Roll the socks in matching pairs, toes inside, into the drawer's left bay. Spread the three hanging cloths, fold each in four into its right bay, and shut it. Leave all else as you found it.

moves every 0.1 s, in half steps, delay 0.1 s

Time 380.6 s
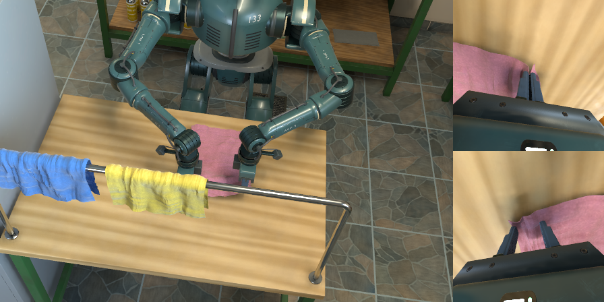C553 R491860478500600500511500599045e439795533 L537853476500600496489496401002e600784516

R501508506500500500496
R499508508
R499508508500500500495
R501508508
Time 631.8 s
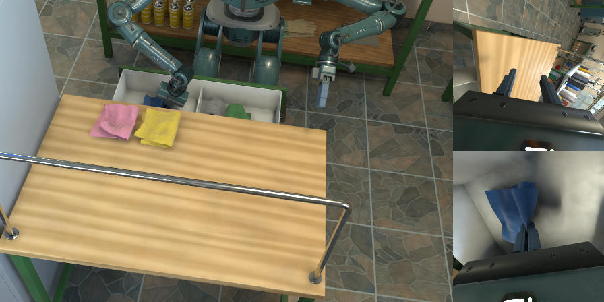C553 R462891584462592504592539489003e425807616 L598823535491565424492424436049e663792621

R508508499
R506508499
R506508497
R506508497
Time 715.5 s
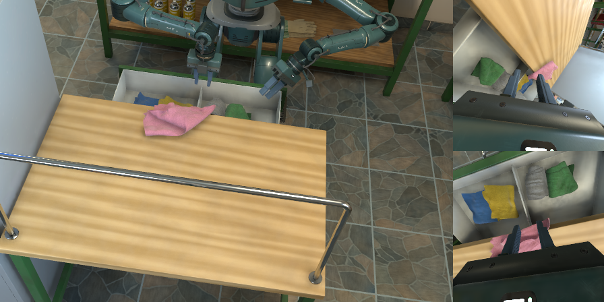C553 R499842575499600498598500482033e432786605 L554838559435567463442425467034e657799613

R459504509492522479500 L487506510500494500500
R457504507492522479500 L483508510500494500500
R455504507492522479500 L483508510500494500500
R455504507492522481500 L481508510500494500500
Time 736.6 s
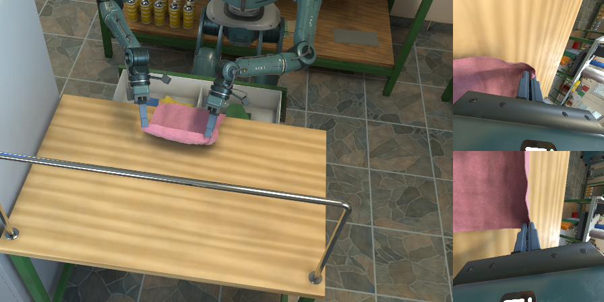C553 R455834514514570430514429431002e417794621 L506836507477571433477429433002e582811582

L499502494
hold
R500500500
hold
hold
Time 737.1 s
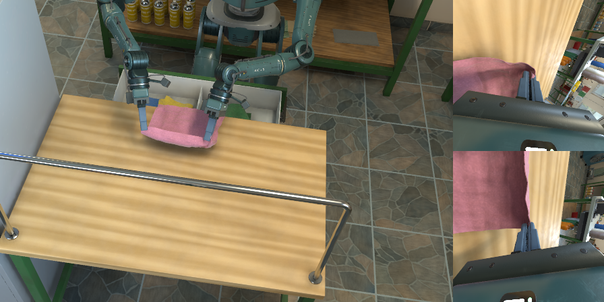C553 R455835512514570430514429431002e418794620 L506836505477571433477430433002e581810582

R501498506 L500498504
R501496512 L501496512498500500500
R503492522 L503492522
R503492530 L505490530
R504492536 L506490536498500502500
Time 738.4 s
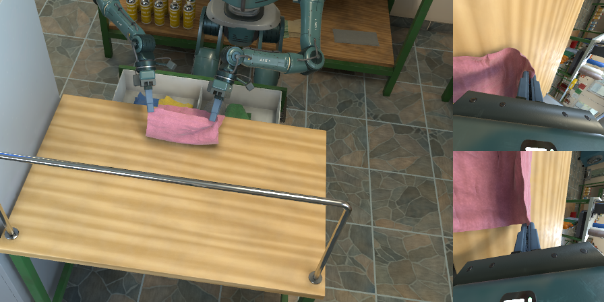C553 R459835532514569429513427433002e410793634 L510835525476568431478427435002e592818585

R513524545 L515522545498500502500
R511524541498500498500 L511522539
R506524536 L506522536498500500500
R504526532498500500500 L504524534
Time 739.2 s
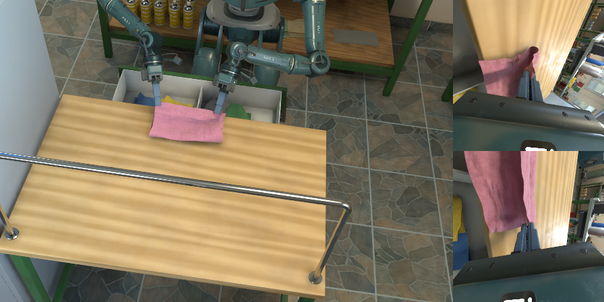C553 R463845549514566426513425435002e406796645 L514845541476565428479424438002e599827591

R502532520498500500500 L502532520498500500500
R502524514 L502526514
R501516508 L501516508
R500508504 L500508504
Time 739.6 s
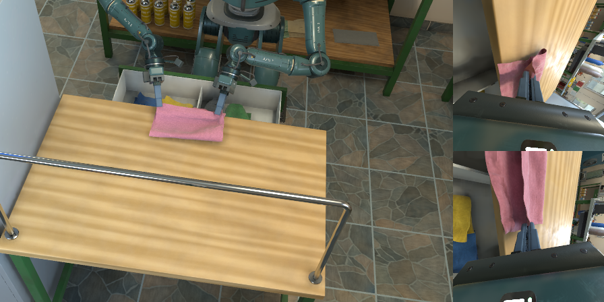C553 R464851553514565425513424436002e406798648 L515851546476564428479424439002e601831594

hold
hold
R500502502 L502502504
R501504506 L503504510498500500500
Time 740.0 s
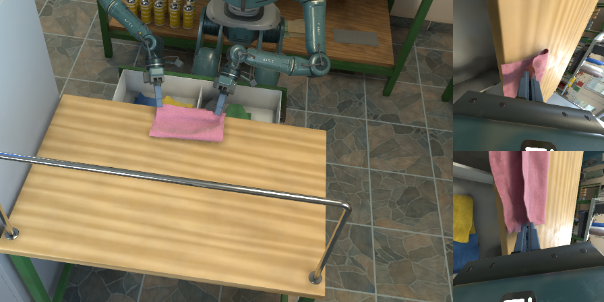C553 R464852553514565425513424436002e406799648 L515852546476565428479424439002e601831594

R501508512498500498500 L506508517
R502512514 L506512521
R502514516 L506514521500498502500
R504512514500498500500 L506512519
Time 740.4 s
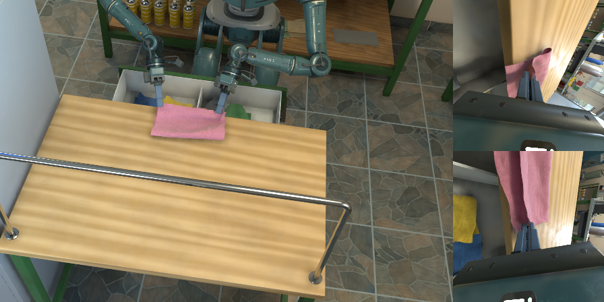C553 R464854556515564425512423437002e405799649 L516854550475564427479423440002e603833596

R503512512 L506510515
R501510510498500500500 L503510512498500500500
R499508508 L501510510
R499506508 L501508508
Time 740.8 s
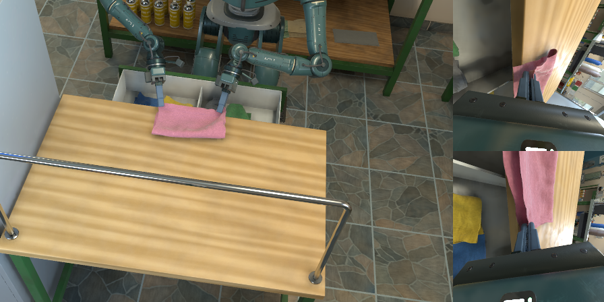C553 R465856558516563424512423438002e405800651 L517856553475563426480422440002e604835597

R498504504498500500500
R498504502
L500500500498500500500
Le502494496
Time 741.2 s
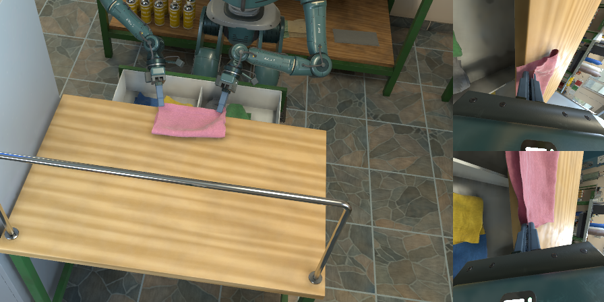C553 R465857559516562424512422439002e405800652 L517857554475563426480422440002e604835598

hold
hold
hold
hold
R500500498500500500510 L500500498500500500507
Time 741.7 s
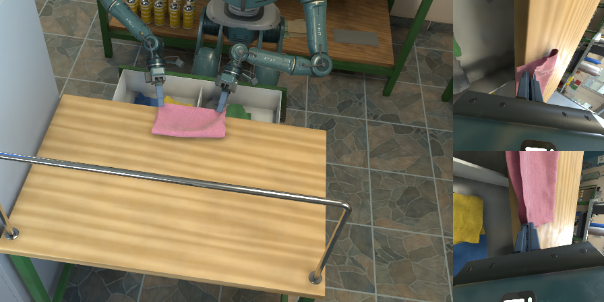C553 R465857559516563424512422439002e405800652 L517857554475562426480422441002e604835598

R502498496500500500507 L500500496
R501496494500500500507 L497498494500500500506
R502496496 L498496496
R502494498500500500507 L498494498500500500505
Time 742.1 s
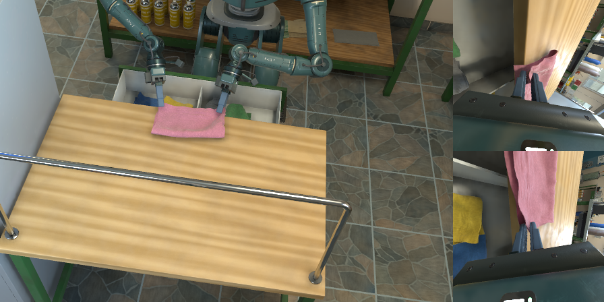C553 R465857558516563424512422439011e405800651 L517857553475562426480422441013e604834597

R502494500 L500494500
R500496502 L500494502
R497494510 L505494507
R494494519500500500503 L508492513500500500503
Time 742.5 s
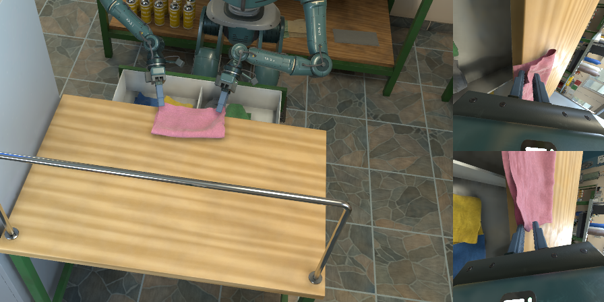C553 R465856558516563424512422439018e405800651 L516856553475562426480422441018e604834597

R493494523 L512492519
R492492521500498500504 L513492523500500500503
R492490515504494502500 L515492522
R491488511511486505504 L516490520502500500500
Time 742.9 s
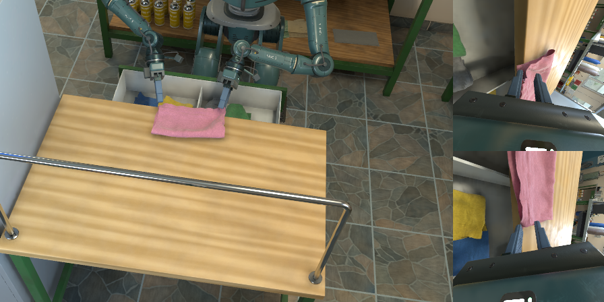C553 R463855562516563424513422439025e404798655 L518854557475562426480422441024e606834598

R491486507515480506500 L518486518
R491482505517478506504 L522482518502500498505
R489476507517478506500 L524478517502500498500
R489472507517476506504 L528476517502500498503
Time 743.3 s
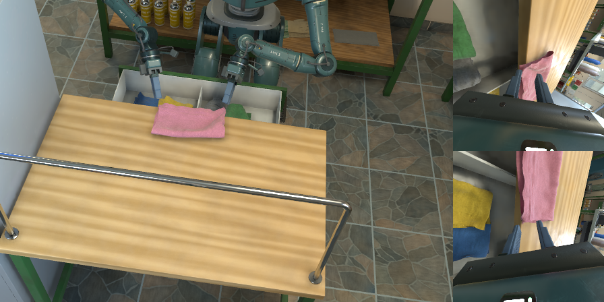C553 R461851564522570432523429434033e403793657 L522851561475563427480422440029e609834598

R489468507517476508500 L530474517
R493468507515478506500 L528474513502500500500
R493476505513484505500 L521480510
R494484505508490503500 L513488507
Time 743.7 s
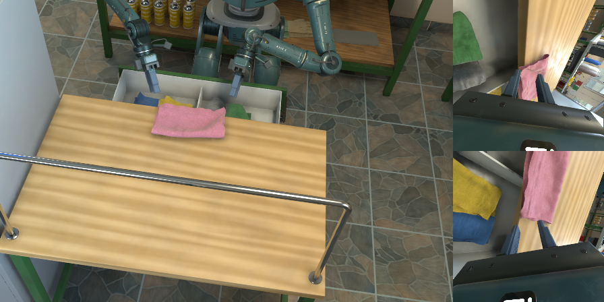C553 R459845566529579445538438431037e402789658 L528846564475564427479423439032e613833598

R498492502504494502500 L506494503
hold
hold
hold
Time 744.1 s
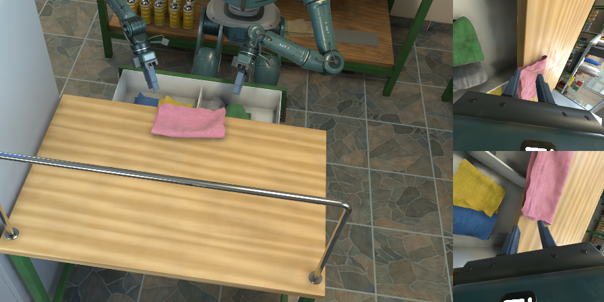C553 R458843566530581450542441431037e402788657 L530844565475564428479424439032e614832598

R500500500
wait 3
R502500498502498500503 L504498500
R503500494502492502500 L510498497500498500503
R507502487505486506500 L521496494
R508504485507482509500e506498463 L529492491500496500500
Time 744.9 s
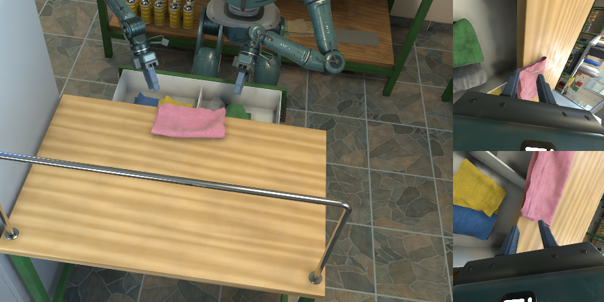C553 R459843565531582452545443432040e402788656 L531844565476564427480424439035e615832598

R512504483509478511500e509500455 L535490488
R510504481509476511503 L537490486500496500503
R508508481509476509500 L539490486
R508508479509476509500 L540490483500496500500
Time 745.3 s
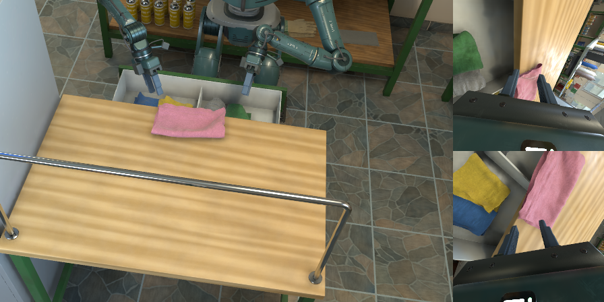C553 R461844562532587463560451437043e404789648 L539842562478564427481424438038e621830599

R508508481509476511500 L540488483
R506508481509476511503 L540488483500498500504
R504508481509476511500 L542486481500496498500
R504508481509476509500 L540488481
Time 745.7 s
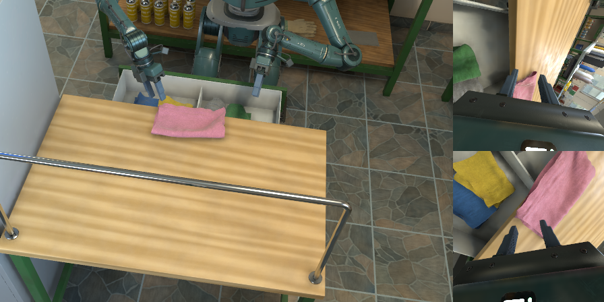C553 R462846558531592475574460446046e407790638 L548839559479565426482424438042e630827601

R504510481509476511500 L542486481500496500500
R504510481509476511503 L544488481500496500504
R501510478507476511500 L546486479500496500500
R499512476503478512500 L546484477500496500500
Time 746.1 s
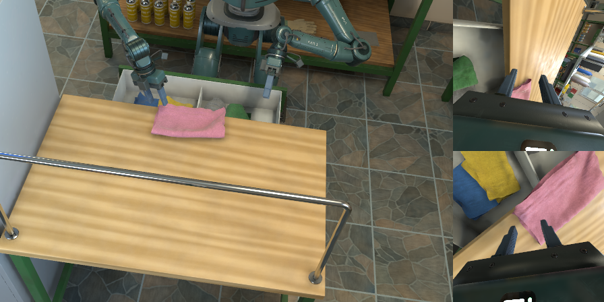C553 R463848554528595486585469458049e412791629 L557837555481565426484424437046e637822604

R499514476503478512500 L547482474500496500500
R499514474503478510500 L549482472500496500505
R499514474503478510500 L551482470500496500500
R499516474501478512503 L551480470500496500500
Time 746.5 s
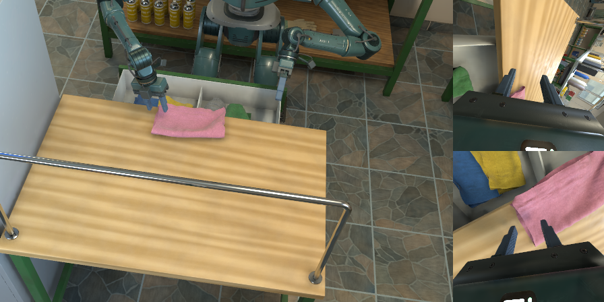C553 R463851548522597493593477472049e417792621 L567833549483565426486424437051e645817608

R497518478501478512500 L549480472500496500500
R498518482503480512500 L545482475500496500504e530466519
R499516488503482510500 L543486475500496500500
R499512492501484508500 L542488477500494500500
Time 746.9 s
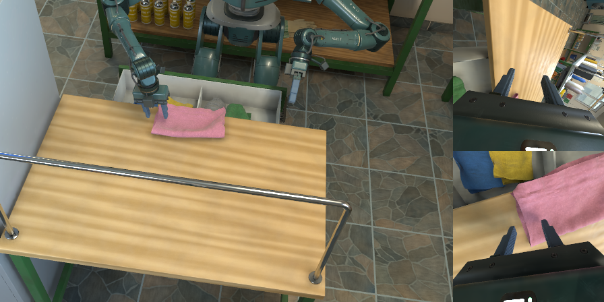C553 R462854544515599498598485486052e423793614 L577829544486565425488424437055e652810612

R498514498501488506500 L540488479500494500500
R500514500 L536490480500494500505
R500512500500496502500 L532490482500492500500
R500510498500496502500 L530492484500492500500
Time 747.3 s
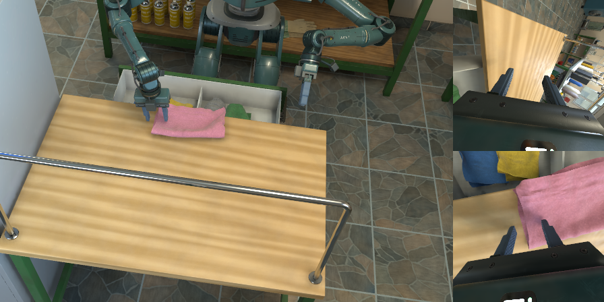C553 R462857543511599499599489494052e425793612 L585826539489565425491424436060e656806615

R500508498 L523494489
R500506500500498500500 L513498492500498500500
L506500497500498500500
hold
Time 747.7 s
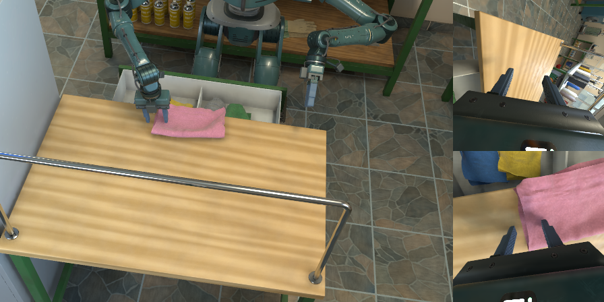C553 R462858543511599500599489496052e426794611 L589825537491565424493424436060e657804616

hold
R500500500 L500500500
R500504500500500502500
R500508500498500504500
R500510500499500506500
R500510500499500506500
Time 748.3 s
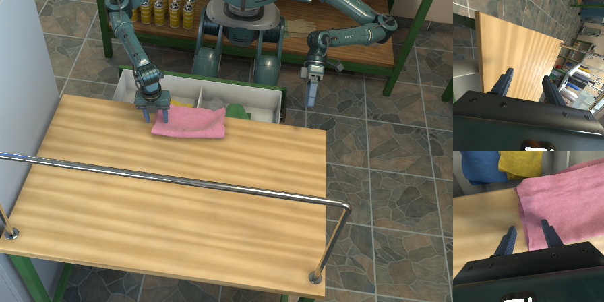C553 R462859543509600499599491496052e426794611 L589825537491565424493424436060e657804616

R500508500
R500508500
hold
hold
hold
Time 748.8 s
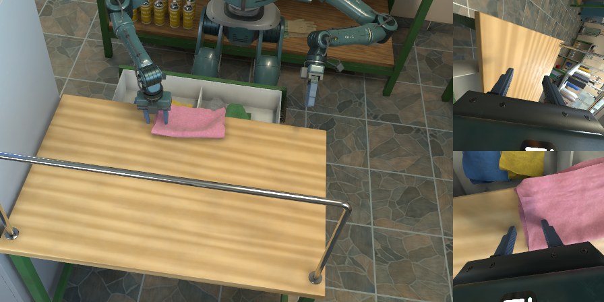C553 R462860543506600499600494496052e427794611 L589825537491565424493424436060e657804616

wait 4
R502508500502498498497
R504508500
R508506499500498496495
R510506499500500496500
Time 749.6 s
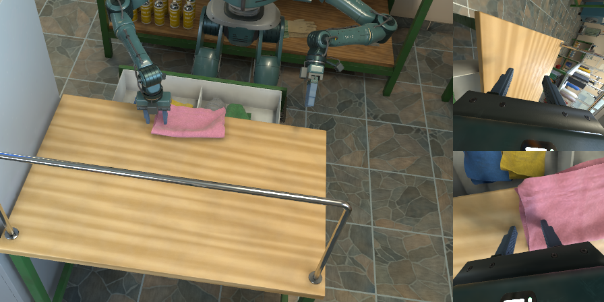C553 R462860543506600500600494496046e427794611 L589825537491565424493424436060e657804616

R512506499500500496495
R514506500502498496500
R512506501501498494495
R512506501
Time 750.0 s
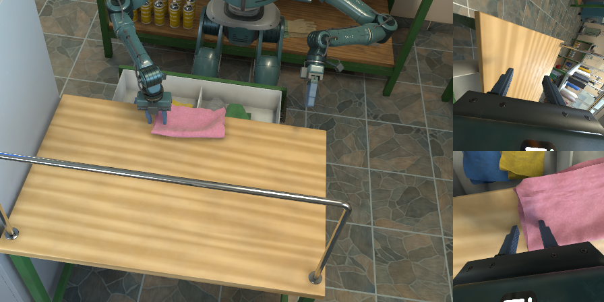C553 R463860543507600500600494497037e427794610 L589825537491565424493424436060e657804616

R512504501499500494495
R514506500
R512506499499500494495
R512504499501500492500
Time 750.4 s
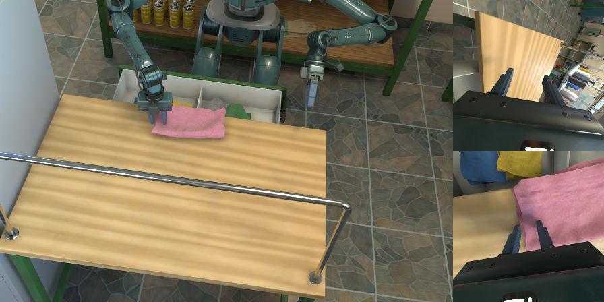C553 R464860543508600500600492496028e427795610 L589825537491565424493424436060e657804616

R512504501501500492495
R510506501499498494500
R510506501499498494495
R510506501
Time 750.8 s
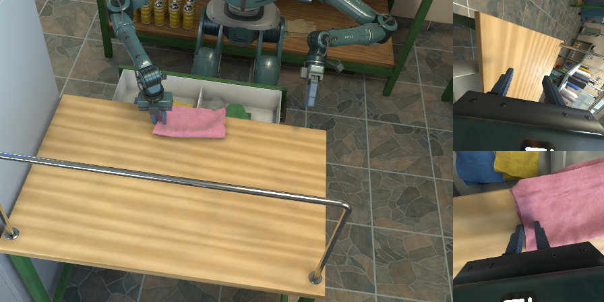C553 R465860543511599500599489497019e427795611 L589825537491565424493424436060e657804616

R512506501501500494493
R512506501501500490500
R510506501499500488495
R510508501499500490500
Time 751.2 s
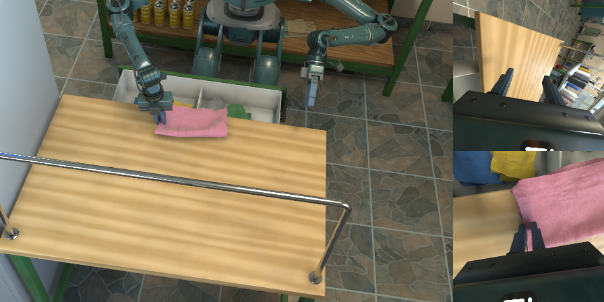C553 R466860543516599500599484496010e427796611 L589825537491565424493424436060e657804616

R508508501501500492495
R506508501501500492500
R504512502501500492500
R502512502
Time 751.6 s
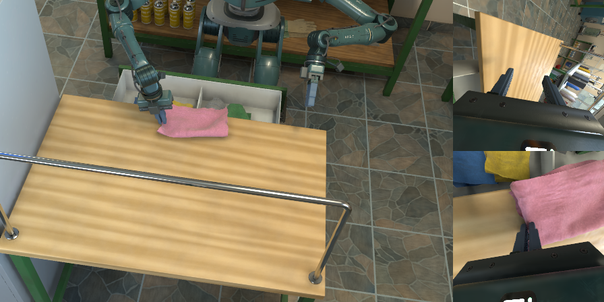C553 R467859543522598499598478497004e426796612 L589825537491565424493424436060e657804616

R500510502
hold
R498510502
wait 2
R500504500500500502490
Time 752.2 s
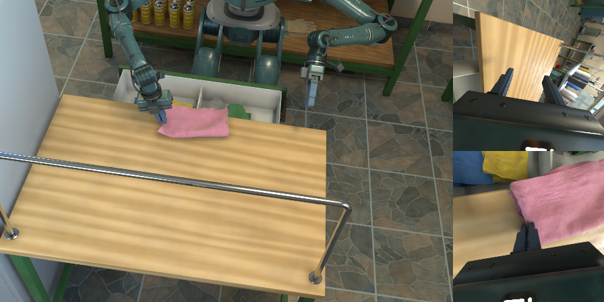C553 R468859543524597499597476497004e426797612 L589825537491565424493424436060e657804616

R498506502502500504500
R498504504503500508500
R500498504503500510500
R502490504501500510500
